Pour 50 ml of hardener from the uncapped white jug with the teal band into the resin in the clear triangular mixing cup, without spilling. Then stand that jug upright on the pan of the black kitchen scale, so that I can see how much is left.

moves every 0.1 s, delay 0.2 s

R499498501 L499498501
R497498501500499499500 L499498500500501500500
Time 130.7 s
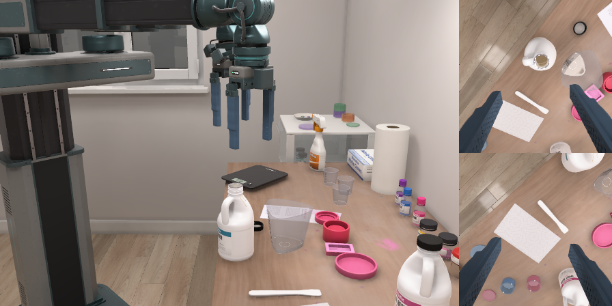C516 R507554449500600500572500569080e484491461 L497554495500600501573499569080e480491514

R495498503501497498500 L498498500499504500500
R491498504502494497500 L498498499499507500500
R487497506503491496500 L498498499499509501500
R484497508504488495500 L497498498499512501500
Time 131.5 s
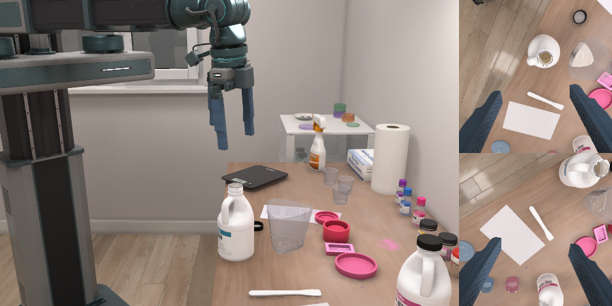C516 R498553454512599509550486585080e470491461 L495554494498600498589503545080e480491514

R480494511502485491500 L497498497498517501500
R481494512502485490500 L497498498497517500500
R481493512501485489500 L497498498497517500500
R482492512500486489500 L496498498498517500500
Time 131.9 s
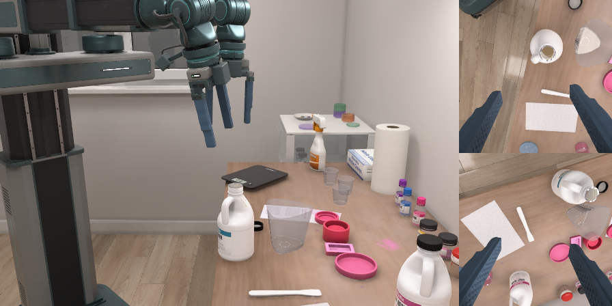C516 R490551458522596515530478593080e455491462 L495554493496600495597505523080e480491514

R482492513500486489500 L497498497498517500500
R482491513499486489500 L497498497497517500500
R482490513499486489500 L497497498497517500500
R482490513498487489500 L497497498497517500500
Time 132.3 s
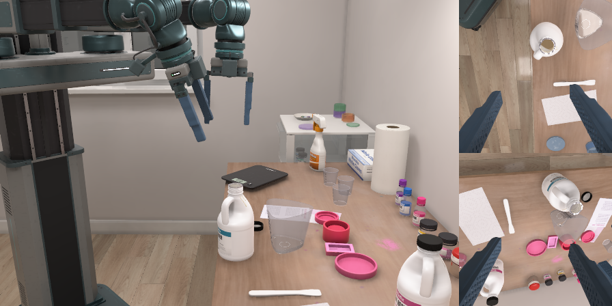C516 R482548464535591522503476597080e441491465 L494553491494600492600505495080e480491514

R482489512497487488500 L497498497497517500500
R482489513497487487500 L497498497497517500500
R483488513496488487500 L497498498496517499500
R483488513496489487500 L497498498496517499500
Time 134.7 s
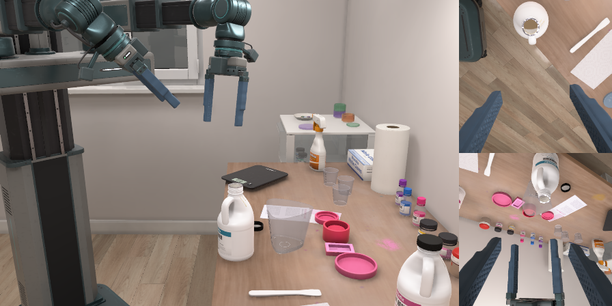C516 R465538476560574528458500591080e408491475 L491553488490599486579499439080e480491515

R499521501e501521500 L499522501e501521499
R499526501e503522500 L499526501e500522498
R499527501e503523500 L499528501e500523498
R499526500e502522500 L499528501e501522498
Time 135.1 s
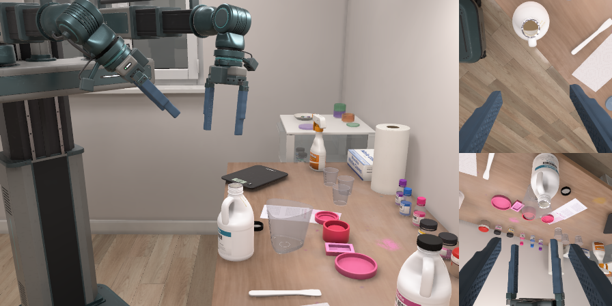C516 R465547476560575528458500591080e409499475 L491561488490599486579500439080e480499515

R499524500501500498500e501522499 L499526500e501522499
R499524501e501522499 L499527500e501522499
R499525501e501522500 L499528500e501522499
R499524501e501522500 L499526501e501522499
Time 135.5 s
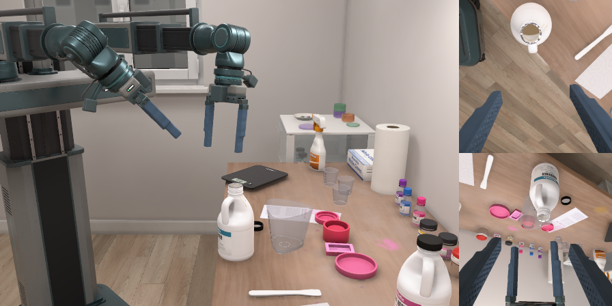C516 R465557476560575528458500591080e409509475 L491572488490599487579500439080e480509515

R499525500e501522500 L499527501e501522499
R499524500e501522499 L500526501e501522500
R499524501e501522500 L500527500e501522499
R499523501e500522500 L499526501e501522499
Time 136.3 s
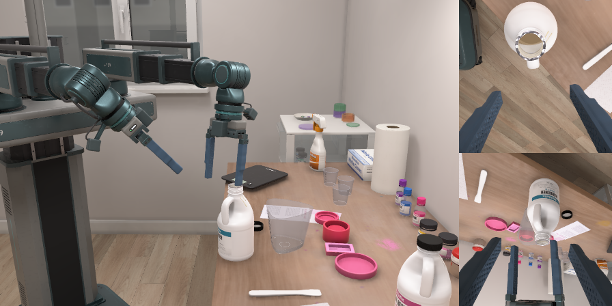C516 R465575476560574528458500591080e408529475 L491590488490599486579500439080e480529515

R499498501
hold
hold
L500499500
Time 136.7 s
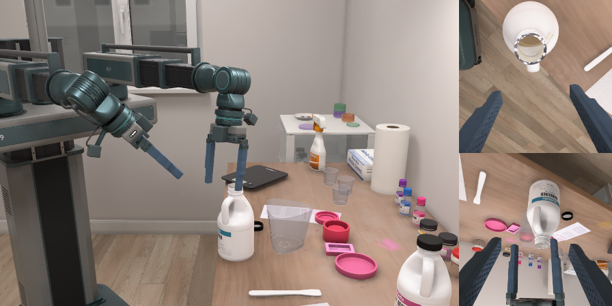C516 R465576476561574528458500591080e408529475 L491591488490599486579499439080e480529515

R500502501e500504499 L500502500e501504499
R500509501e500511499 L499509501e501511500
R499518501e501518500 L499518501e501518500
R499524500e502522500 L499524501e500522499
R499528500e503523500 L499528500e500523497
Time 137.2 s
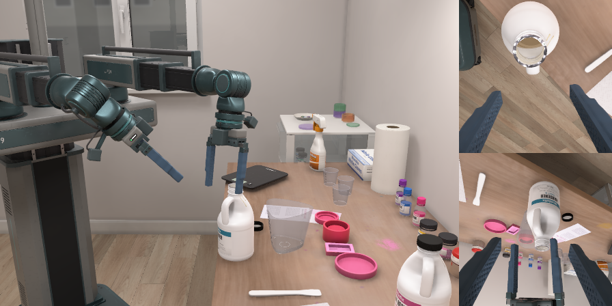C516 R465581476561574528458500591080e408533475 L491596488490599486579499439080e480533515

R499527501e503522501 L499527500e500522498
R499525501e501522500 L499527501e501522499
R499524500e501522500 L499526501e501522500
R499520500e499522499 L500523501e502522500
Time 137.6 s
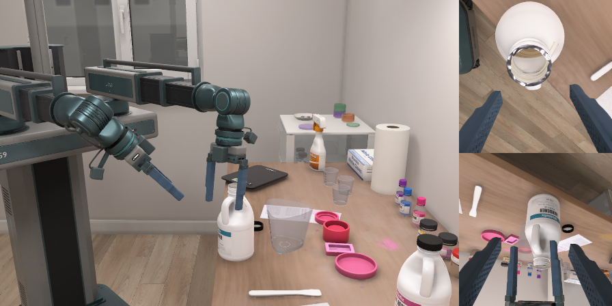C516 R465591476559575528457500591080e409543475 L491605488490599487579500439080e480543515

R499513501e498518499 L500516500e503518501
R499505501
hold
L499497501
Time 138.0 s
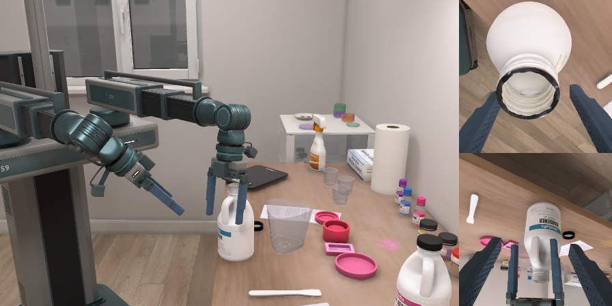C516 R465597476561574529458500591080e408551475 L491613488490598486579500439080e480551515

hold
hold
L501498503500500500483
L503498505500500501466
L504498506
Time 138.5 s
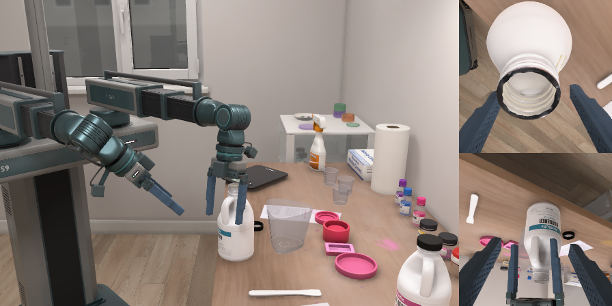C516 R465597476561574529458500591080e408550475 L492612489490598486579500439080e481550516

L503498505500499500460
L501498504500499500463
hold
L500498501
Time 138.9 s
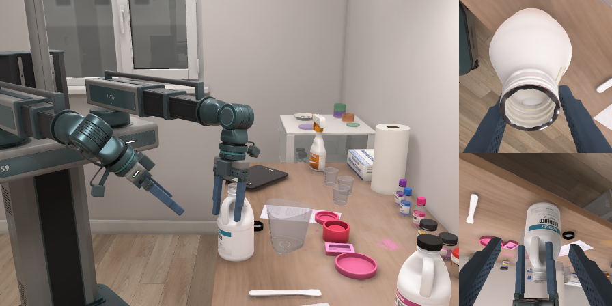C516 R465597476561574529458500591080e408550475 L493612490489598486580500440033e482550517

L500499501500500500468
hold
hold
hold
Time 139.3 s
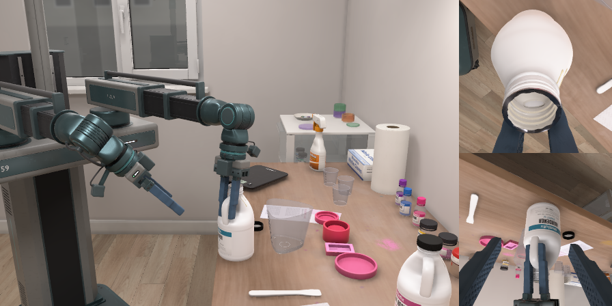C516 R465597476561574529458500591080e408550475 L493612491489598486580501440019e482550517

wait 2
R500496501 L499496500
R500490501e501491499 L499489500e500491500
R499481501e500483499 L499481501e500483499
R498475501e500478499 L499476502e499478499
R499476500e501478499 L500474501501500499500e500478499
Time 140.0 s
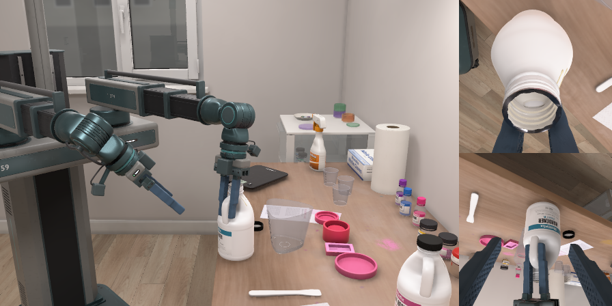C516 R465595476561574529458500591080e408547475 L493610490488598485580501440019e483547518

R499482500e501483499 L500480501e500483499
hold
R499498501 L499497501
L499498500501500499500
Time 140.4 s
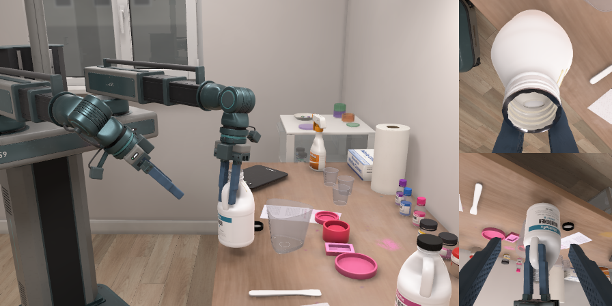C516 R465586476560574528457500591080e408539475 L493601491489598486580500440019e483539518

hold
L499497501
hold
L502496500499499500500
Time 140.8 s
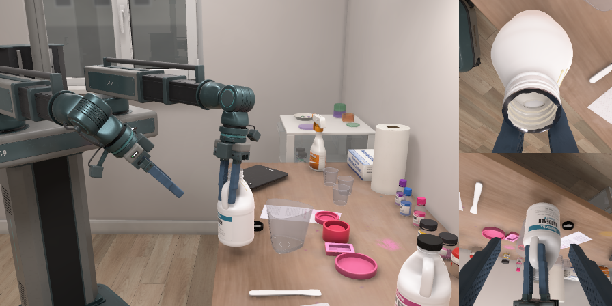C516 R465587476561574528458500591080e408540475 L493602490489598486580500440019e482540517

L504495499497498502500
L507493498494497504500
L510491496492496505500
L514488495490495507500
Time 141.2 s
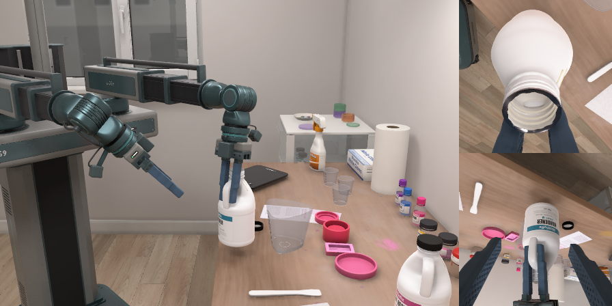C516 R465587476561574528458500591080e408540475 L494601490486597482581500442019e486540520

L516485494488494508500
L517482494487494508500
L517480495486494508500
L518478495486494507500
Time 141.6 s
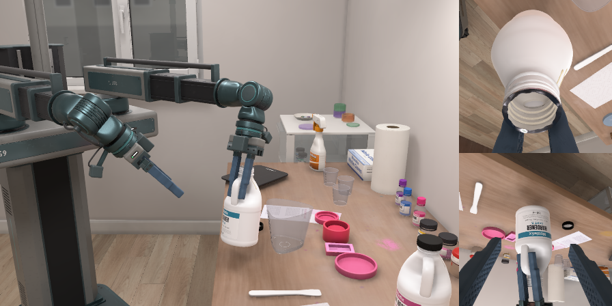C516 R465587476561574528458500591080e408540475 L501596486476589460586500449019e497540527

L518476495486494507500
L518473496485495507500
L518471497485495507500
L517470498485495507500
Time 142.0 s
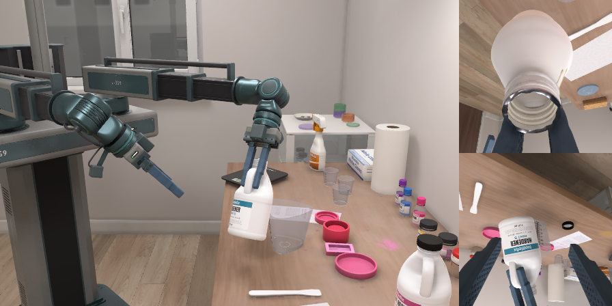C516 R465587476561574528458500591080e408540475 L508588484471576442590500456019e507540536

L517468498485495507500
L516466499484496506500
L515464500484496506500
L515462501483496506500
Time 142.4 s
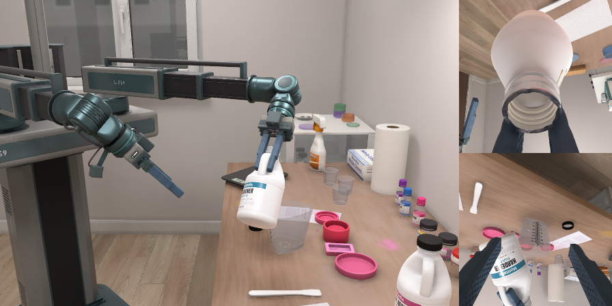C516 R465587476561574528458500591080e408540475 L517574483469555422593500463019e514540543

L514461501484496506500
L511464502485497505500
L508469502488498504500
L506475502491499503500
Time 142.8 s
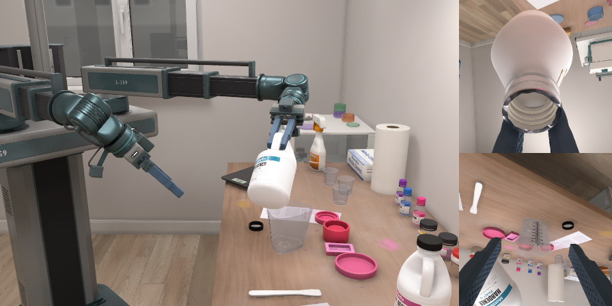C516 R465587476561574528458500591080e408540475 L523560483470532410595500468019e520540550

L503480501493499503500
L500487501495499502500
L499492501
hold
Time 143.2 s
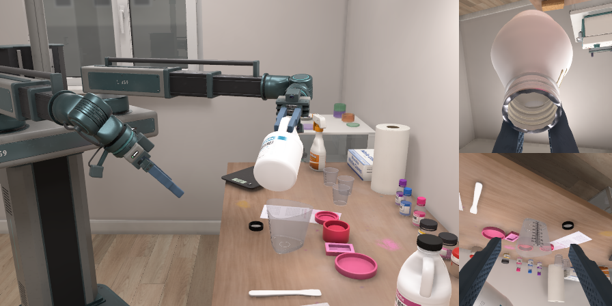C516 R465587476560574528458500591080e408540475 L526554483470522407595500469019e521540552

L499495500498500501500
hold
hold
R499502500e500504499 L498498501e501504500
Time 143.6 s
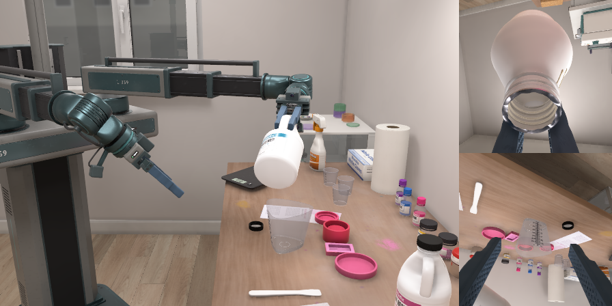C516 R465587476560574528458500591080e408540475 L526554483470522407595501470019e521540552

R499508500e500510499 L498504501e501510500
R499515501e501516499 L499511501498500500500e501516500
R499520501e501520500 L499517501e501520500
R499525501e503522500 L499522501e501522499
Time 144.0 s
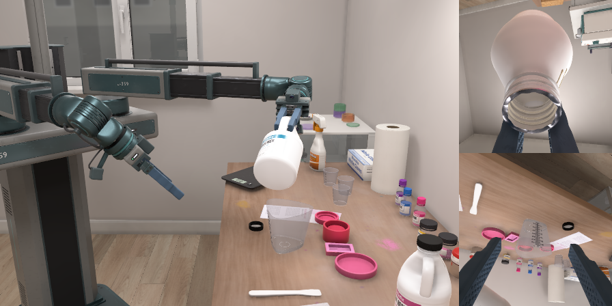C516 R465589476561574529458500591080e408544475 L525556483470521407595501470019e521544552

R499528500e504523500 L499525500e501523499
R499527500e503522500 L499523500e501522499
R498524500e501522500 L498520501e501522500
R498524501e501522500 L498520501e501522500
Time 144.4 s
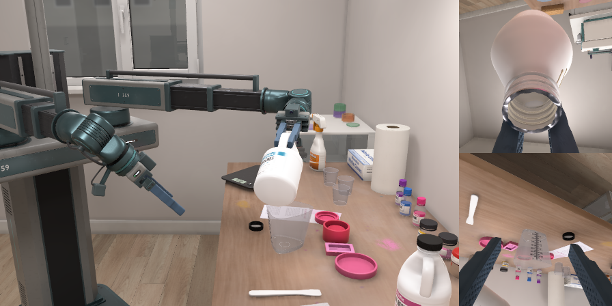C516 R465600476559575528457500591080e409554475 L526567483470523407595500470019e521554552

R499523500e501522499 L499519501e501522500
R499524500e501522499 L499520500e502522500
R499525500e501522500 L499521501e501522500
R499525501e501522500 L499521501e501522500
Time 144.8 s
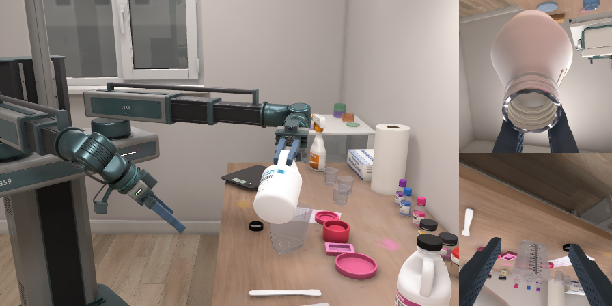C516 R465611476560575528458500591080e409564475 L526578483470523407595500470019e521564552

R499524501e501522500 L499520501e501522500
R498523500e500522499 L499518500e501522500
R499519500e498522498 L498514500e501522500
R499512500e498517498 L498508501e501517501
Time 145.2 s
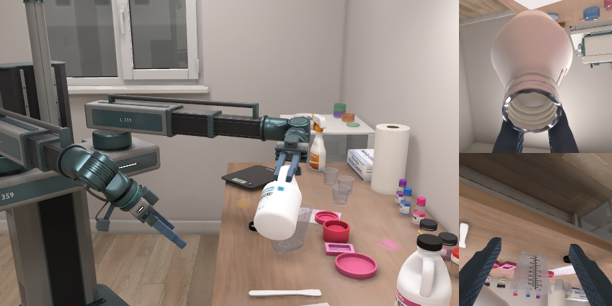C516 R465620476559575528458500591080e409574475 L526587484470523407595500470019e521574552

R499504501 L499501501
hold
hold
R499498500
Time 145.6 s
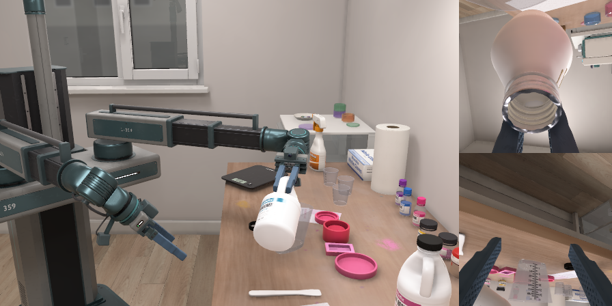C516 R465625476561574528458500591080e408578475 L526592484470521407595500470019e521578552

hold
L499493501497500501500
L500483506493500502500
L502473511488500504500
L503468512486500504500
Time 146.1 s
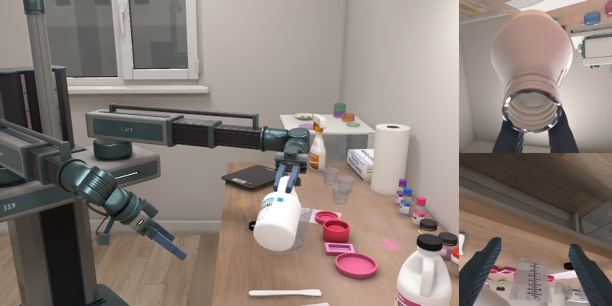C516 R465625476561574529458500591080e408578475 L526591484470520407595501469019e521578553

L502470509487500504500
L500479504491500503500
hold
hold
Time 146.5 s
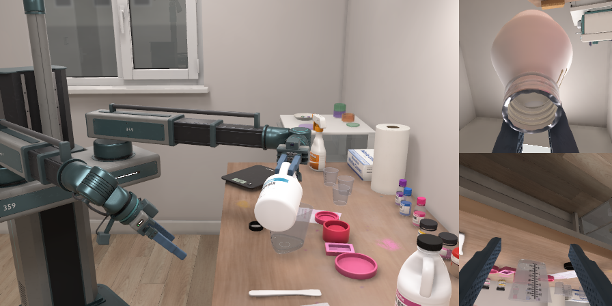C516 R465625476561574529458500591080e408578475 L527580488469503405595501469019e523578557

hold
hold
hold
hold
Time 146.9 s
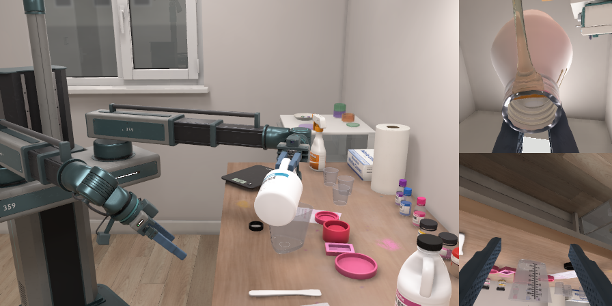C516 R465625476561574529458500591080e408578475 L527580488469502405595501469019e523578557

hold
hold
hold
hold
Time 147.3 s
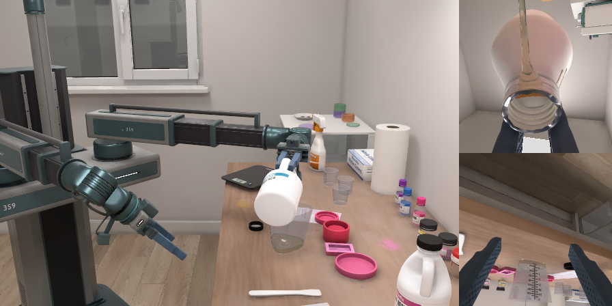C516 R465625476561574529458500591080e408578475 L527580488469502405595501469019e523578557

hold
hold
L499492501496500501500
L499489502495500501500
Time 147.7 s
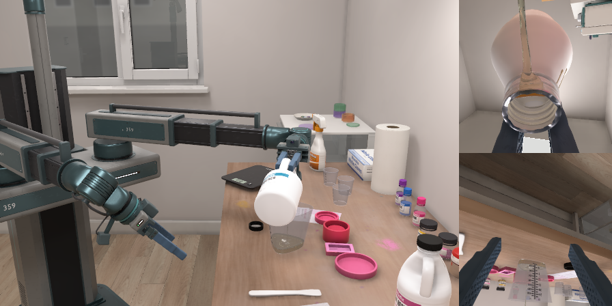C516 R465625476561574529458500591080e408578475 L527580488469502405595501469019e523578557

L499490502495500501500
hold
hold
hold
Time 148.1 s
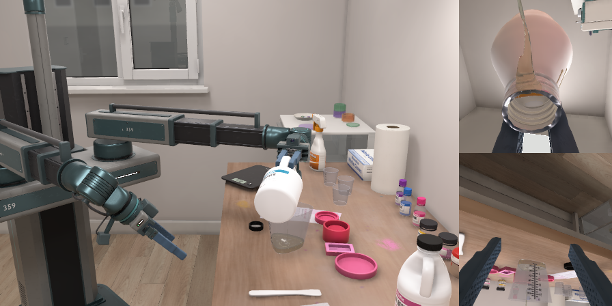C516 R465625476561574529458500591080e408578475 L527578488469499405595500469019e523578557

hold
hold
hold
hold
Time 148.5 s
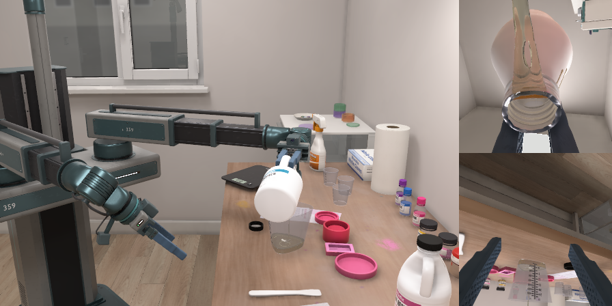C516 R465625476561574529458500591080e408578475 L527578488469499405595500469019e523578557

hold
hold
hold
hold
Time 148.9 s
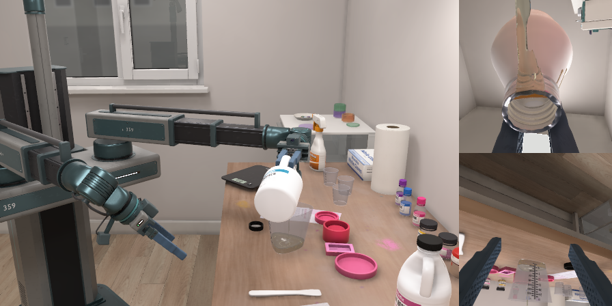C516 R465625476561574529458500591080e408578475 L527578488469499405595500469019e523578557

hold
hold
hold
hold
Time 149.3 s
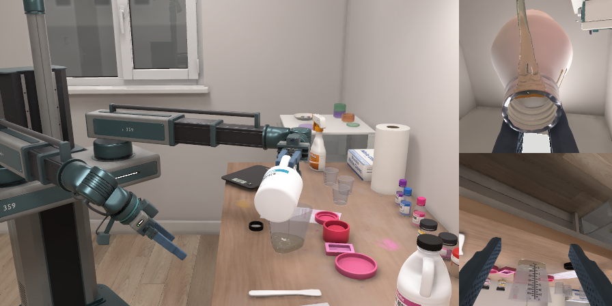C516 R465625476561574529458500591080e408578475 L527578488469499405595500469019e523578557

hold
hold
hold
hold
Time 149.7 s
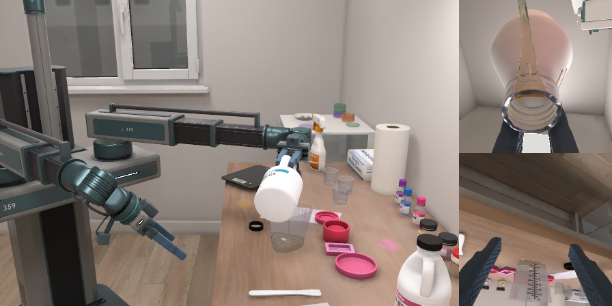C516 R465625476561574529458500591080e408578475 L527578488469499405595500469019e523578557

hold
hold
hold
hold
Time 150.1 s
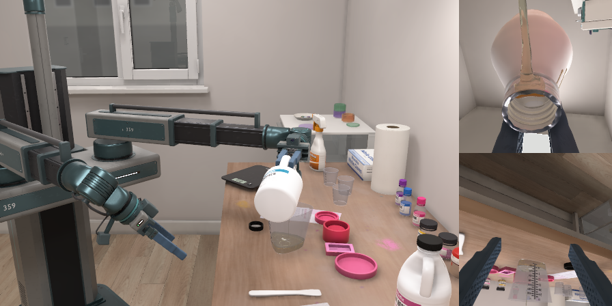C516 R465625476561574529458500591080e408578475 L527578488469499405595500469019e523578557

hold
hold
hold
hold
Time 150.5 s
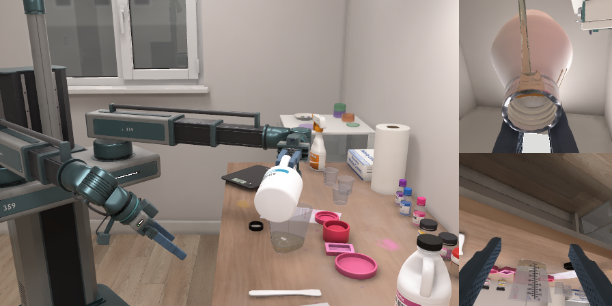C516 R465625476561574529458500591080e408578475 L527578488469499405595500469019e523578557

hold
hold
hold
hold
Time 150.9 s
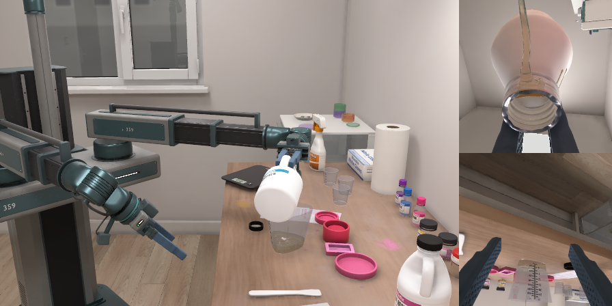C516 R465625476561574529458500591080e408578475 L527578488469499405595500469019e523578557

hold
hold
L498509498504500499500
L497522495509500497500
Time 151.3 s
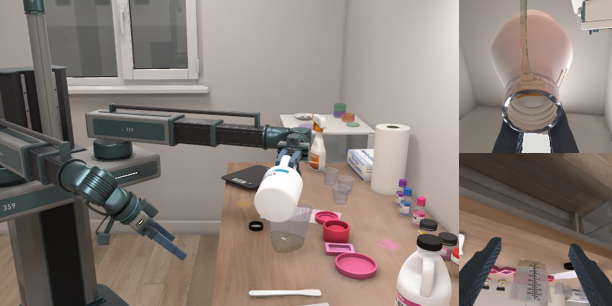C516 R465625476561574529458500591080e408578475 L527578488469499405595500469019e523578557

L495527490512500496500
L494525488511500496500
L495514491506500498500
hold
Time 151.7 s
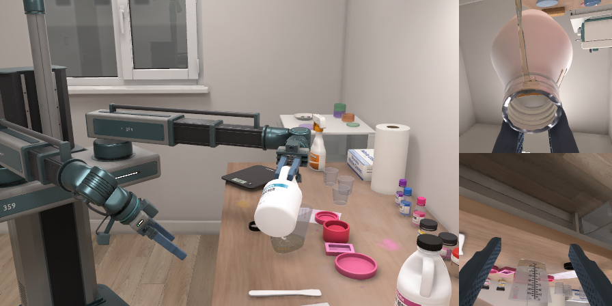C516 R465625476561574528458500591080e408578475 L526589485470516406595500469019e521578553

hold
hold
hold
L499495501
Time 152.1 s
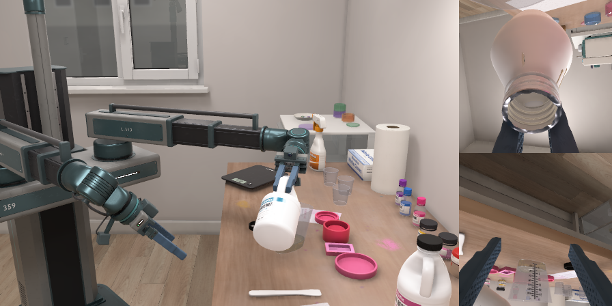C516 R465625476561574529458500591080e408578475 L525592484470521407595501469019e521578552

R499494500e501496499 L499491501e501496500
R499488500e501489500 L499485501e501489500
R499480501e500483500 L499478501e501483500
R499474501e499479499 L499472500e501479500
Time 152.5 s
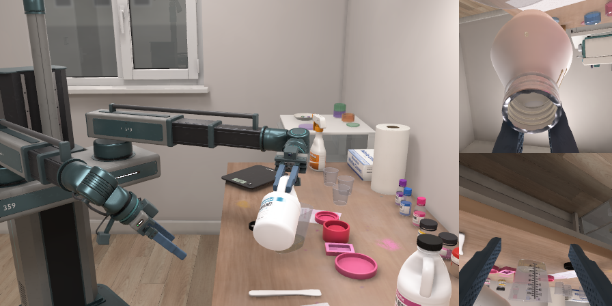C516 R465624476561574529458500591080e408576475 L525590484470521407595501469019e521576552

R499470501e498477499 L499467500e501477500
R499471500e498478499 L499468500e501478500
R499471500e499478499 L499470501e501478500
R499471500e499478499 L499470501e501478500
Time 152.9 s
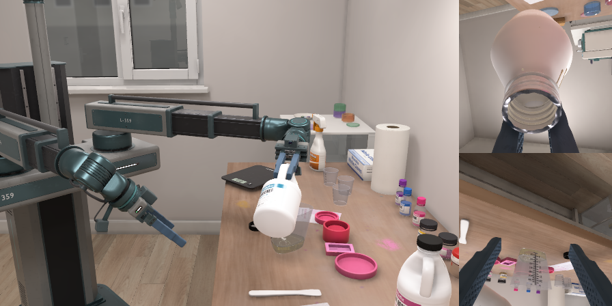C516 R465613476562573529458500591080e408566475 L526579483470519407595501469019e521566552

R499473501e500478499 L498471501e501478500
R499473501e500478500 L498471501e501478500
R499472501e500478499 L499470500e501478500
R499472500e500478499 L499471500e501478500
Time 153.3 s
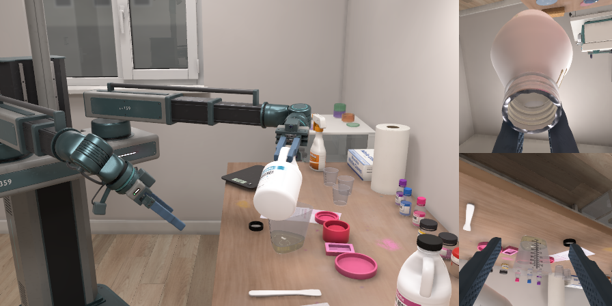C516 R465604476562573529458500591080e408556475 L525570484470520407595501469019e521556552

R499473500e500478499 L499471500e501478500
R499473500e500478499 L499471501e501478500
R499474501e501478500 L499472501e501478500
R499478501e502478501 L498477501e500478500
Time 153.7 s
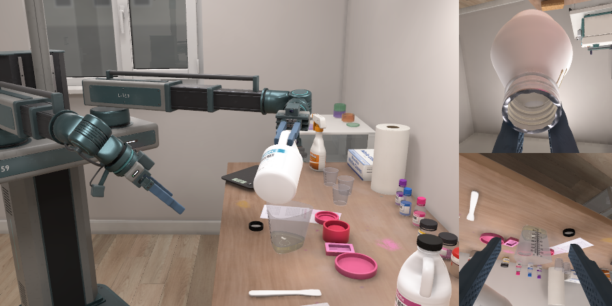C516 R465594476562573529458500591080e408546475 L526560483470520407595501469019e521546552

R498485501e503484501 L498483501e500484499
Re501493500 Le501493499
R499497500 L499495500
hold
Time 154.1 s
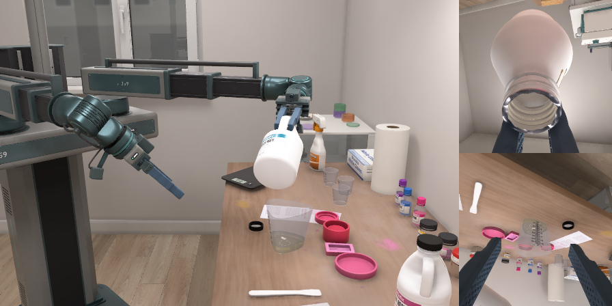C516 R465587476561574529458500591080e408540475 L525554484470521407595501469019e521540552

hold
hold
L498499511500502499500
L497504523503504499500
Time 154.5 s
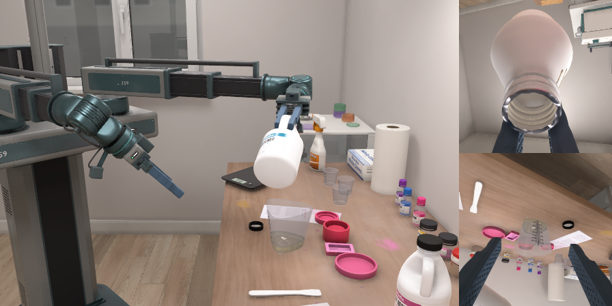C516 R465587476561574529458500591080e408540475 L526554483470521407595501469019e521540552

R499498501 L496509537505506498500
L495513546506507497500
L495514550507507496500
L495515551507507496500
